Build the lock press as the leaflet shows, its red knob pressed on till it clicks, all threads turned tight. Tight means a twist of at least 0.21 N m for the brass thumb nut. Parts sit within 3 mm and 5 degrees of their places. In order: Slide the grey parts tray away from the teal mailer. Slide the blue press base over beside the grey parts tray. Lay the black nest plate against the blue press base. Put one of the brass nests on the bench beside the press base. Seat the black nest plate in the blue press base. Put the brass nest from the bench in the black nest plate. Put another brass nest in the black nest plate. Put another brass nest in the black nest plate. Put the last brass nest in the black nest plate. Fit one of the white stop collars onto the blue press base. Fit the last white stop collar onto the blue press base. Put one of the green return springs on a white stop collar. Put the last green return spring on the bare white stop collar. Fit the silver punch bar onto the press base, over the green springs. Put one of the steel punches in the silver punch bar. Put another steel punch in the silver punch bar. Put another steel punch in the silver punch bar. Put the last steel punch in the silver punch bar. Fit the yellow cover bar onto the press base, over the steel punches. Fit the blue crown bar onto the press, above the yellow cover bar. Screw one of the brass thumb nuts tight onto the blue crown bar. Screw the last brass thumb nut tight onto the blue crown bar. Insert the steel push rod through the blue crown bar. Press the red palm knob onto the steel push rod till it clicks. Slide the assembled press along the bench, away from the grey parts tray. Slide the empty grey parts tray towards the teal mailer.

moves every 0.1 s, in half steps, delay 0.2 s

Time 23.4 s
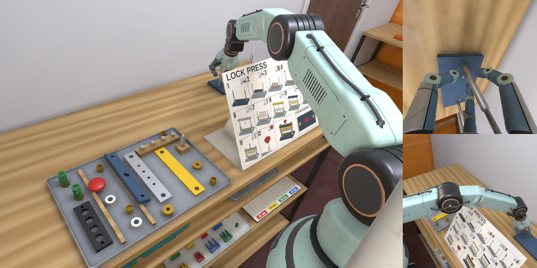C540 R537637514489591541477458588025t500480647i517510647m482510647e562554407

Rt500505500i495497500m505497500
Rt500505500i495497500m505497500
Rt500501500i495497500m505497500
Ri499499500m505497500
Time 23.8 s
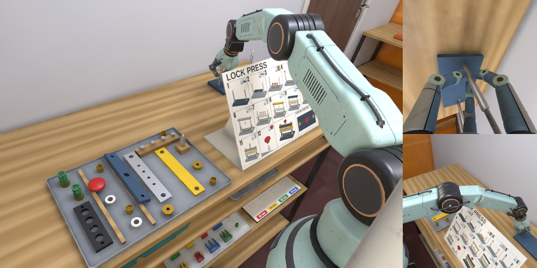C540 R537637514489591541477458588013t500485647i512507647m488507647e562554407

Rt500502499i497498498m502499499
Rt500510496i488493493m510495494
Rt500516492i481490488m517491488
Ri481489488m517490488
hold
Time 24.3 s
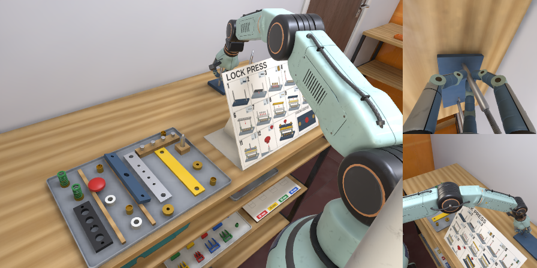C540 R537637514489591541477458588008t500487647i510506647m490506647e562554407

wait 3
R500498500
hold
hold
R498498496
R495498493
R494498489t500514493i481488487m518489488
R494496486t500515492i480486485m521487485
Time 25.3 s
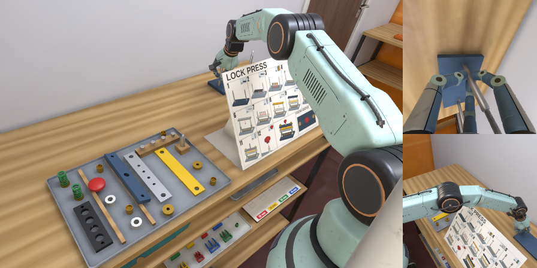C540 R536637514490591541477458588008t500488646i509506647m490506647e562553407

Rt500515491i478484483m524485482
Rt500515492i477483482m526484480
hold
Ri477484482m525485481
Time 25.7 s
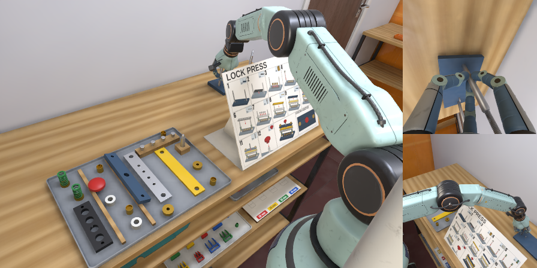C540 R536637513490591541477458588007t500490645i508507647m489507647e561551407

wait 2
R492498488t500520487i471480474m533480471
R491498483t500522486i469480472m534480469
R489496482i469480471m535479468
R489496482m534480470
R489496482
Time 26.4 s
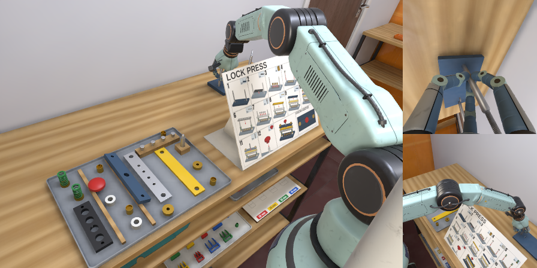C540 R536637512490591541477458588006t500491645i508507647m489507647e561550406

R488496484
R489496485
hold
hold
